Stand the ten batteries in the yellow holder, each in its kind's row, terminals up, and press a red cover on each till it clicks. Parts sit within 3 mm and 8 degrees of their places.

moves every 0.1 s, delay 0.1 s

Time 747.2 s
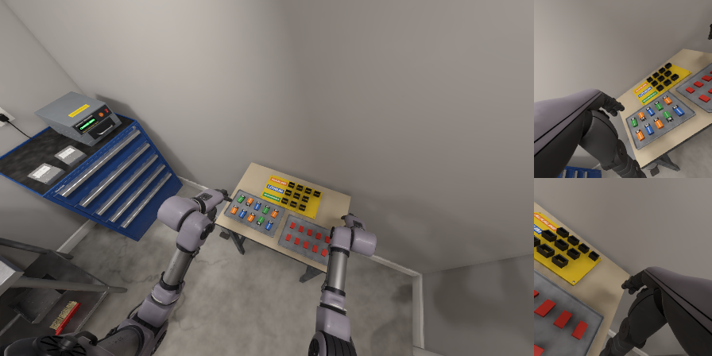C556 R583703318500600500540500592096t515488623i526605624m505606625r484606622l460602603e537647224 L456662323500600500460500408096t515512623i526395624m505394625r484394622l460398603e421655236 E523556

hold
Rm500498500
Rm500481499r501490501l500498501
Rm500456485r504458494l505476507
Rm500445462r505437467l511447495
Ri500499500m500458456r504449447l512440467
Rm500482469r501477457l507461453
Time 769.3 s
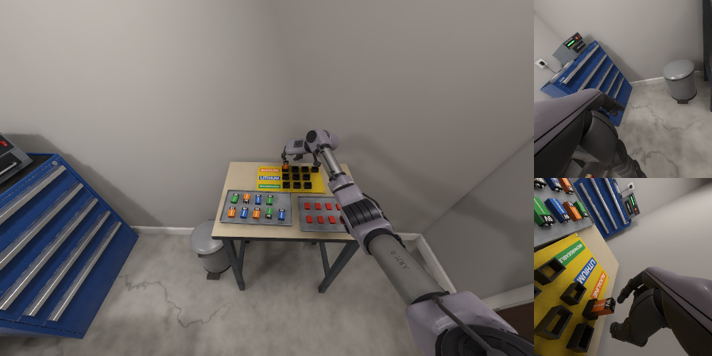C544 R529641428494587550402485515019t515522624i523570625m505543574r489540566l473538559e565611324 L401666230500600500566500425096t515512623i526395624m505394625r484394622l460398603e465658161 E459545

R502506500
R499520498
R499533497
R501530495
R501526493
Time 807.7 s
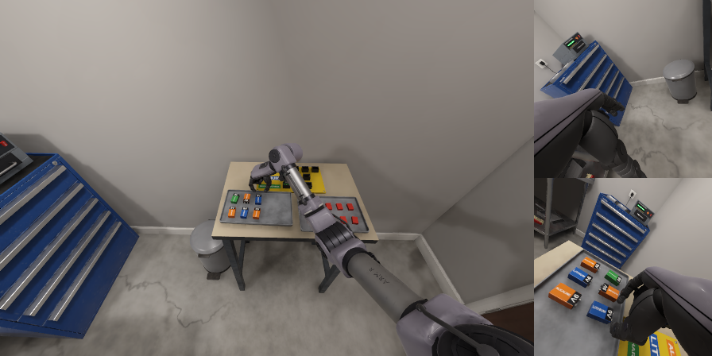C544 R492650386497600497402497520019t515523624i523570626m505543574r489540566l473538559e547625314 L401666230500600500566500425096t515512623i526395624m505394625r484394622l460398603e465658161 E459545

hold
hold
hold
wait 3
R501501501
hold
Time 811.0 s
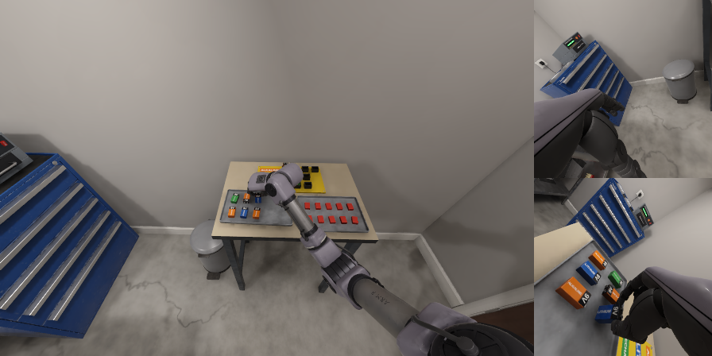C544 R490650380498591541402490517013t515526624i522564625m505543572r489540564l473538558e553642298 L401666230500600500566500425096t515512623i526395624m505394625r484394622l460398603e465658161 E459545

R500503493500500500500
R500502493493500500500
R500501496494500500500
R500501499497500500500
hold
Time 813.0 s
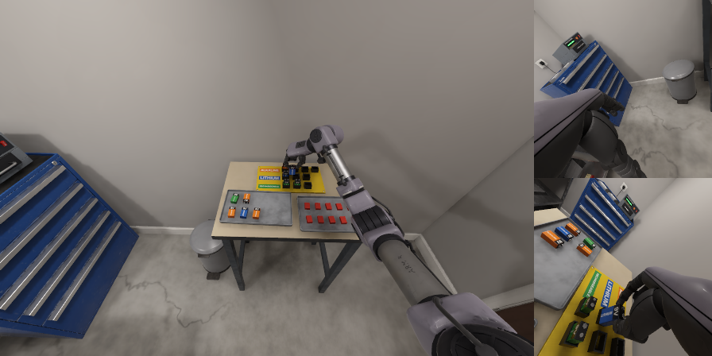C544 R530636410497598520404492525010t513528624i522562625m505544563r488542557l472539551e573615321 L401666230500600500566500425096t515512623i526395624m505394625r484394622l460398603e465658161 E459545

R514516511498501500500
R505515504
R501509501
R500503500t506523493m500501500r500501499l500501500
R500500500
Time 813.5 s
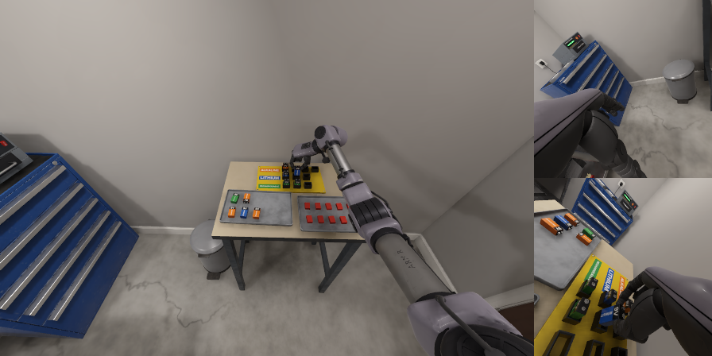C544 R535643414496599517404492526010t513528624i522562625m505544563r488542556l472540551e570610324 L401666230500600500566500425096t515512623i526395624m505394625r484394622l460398603e465658161 E459545

hold
R500500500
R500503502499501500500
R499506504499502499500
R499506506
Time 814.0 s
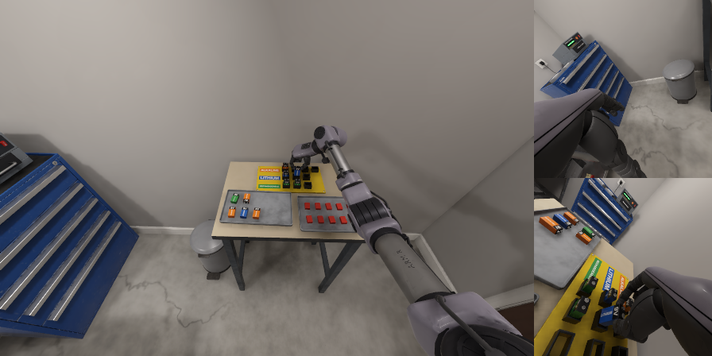C544 R535644415497599516404493528010t513529624i522562625m505545563r488543555l472540551e569609324 L401666230500600500566500425096t515512623i526395624m505394625r484394622l460398603e465658161 E459545

R500506506t507523492
R501504501506500500500
R500502495511500500500
R500504490513500500500
R500505490513500500500
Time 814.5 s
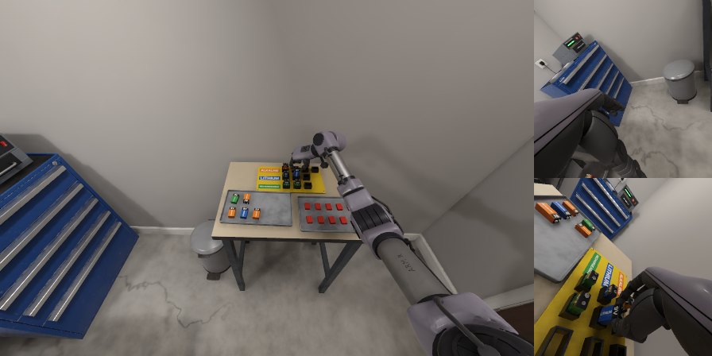C544 R536646415498597526404491527010t515529624i522563625m505545563r488543555l472540551e572614322 L401666230500600500566500425096t515512623i526395624m505394625r484394622l460398603e465658161 E459545

R499506493508500500500
R500507496
R500507498500500500500
hold
hold
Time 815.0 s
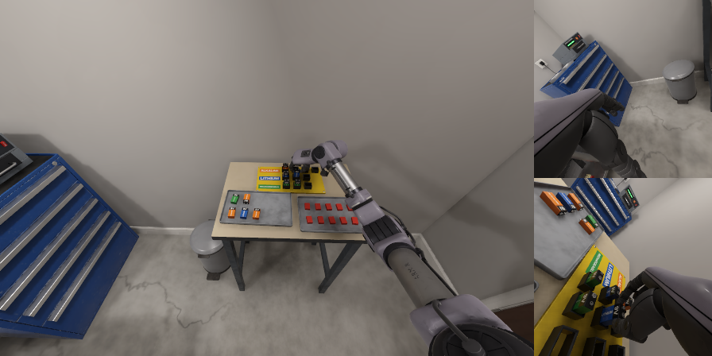C544 R535646413498593536404488526010t514529624i522563625m505545563r488543555l472540551e581620316 L401666230500600500566500425096t515512623i526395624m505394625r484394622l460398603e465658161 E459545

Rt504517495i498483494
Rt501506499i499494499
Rt500499500i500501500
hold
Rt501499500
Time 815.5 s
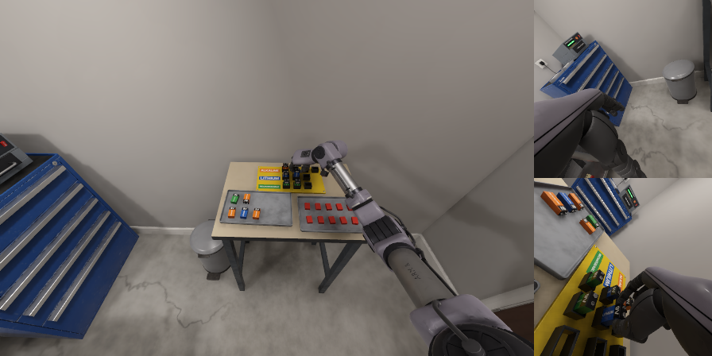C544 R535647413498593536404488526012t514528624i522565626m505545563r488543555l472540551e581620316 L401666230500600500566500425096t515512623i526395624m505394625r484394622l460398603e465658161 E459545

Rt501499500i500500499
Rt501497500i500502500
Rt501495500i501505500m500499503r500499503l500499502
Ri500505500m500500506r500497506l500499504
Rt500498500i500503500m500500506r500497506l500499504
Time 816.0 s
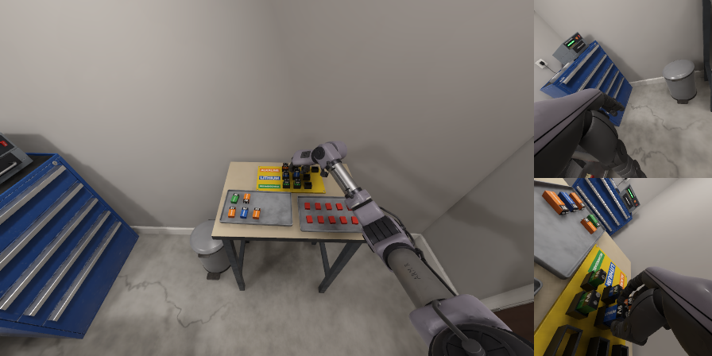C544 R535648413498593536404488526018t515524624i522569625m505544565r488543557l472540552e581620316 L401666230500600500566500425096t515512623i526395624m505394625r484394622l460398603e465658161 E459545

R500498501m500500506r500498506l500499505
R500492500m500499505r500500505
R500486500m500499504l500499503
R501484501499498501500r500500502l500499502
R503485502498496501500
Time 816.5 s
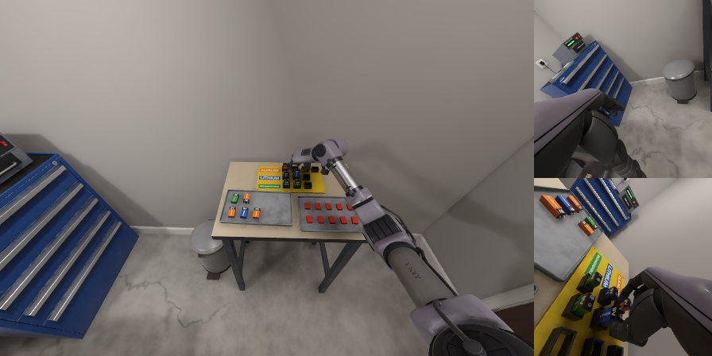C544 R535643413497594535404488525020t515522624i523570625m505544573r489540566l473538559e581618317 L401666230500600500566500425096t515512623i526395624m505394625r484394622l460398603e465658161 E459545

R508491502498495501500m500500501
R512496501498495501500
R515500501499495501500
R514501501499496501500
R508502501
